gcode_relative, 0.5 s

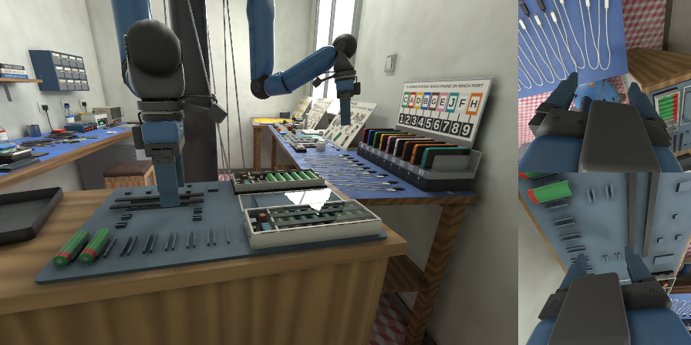R 516 -231 934, 0 1 -100, -95 32 0, 71. L 379 360 1008, 13 6 -99, 65 -76 4, 94. Base. Camera 926 -296 1102, -81 48 -33, 51 86 1

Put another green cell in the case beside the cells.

T1 G91 G1 X23.3 Y-104.2 Z-9.6
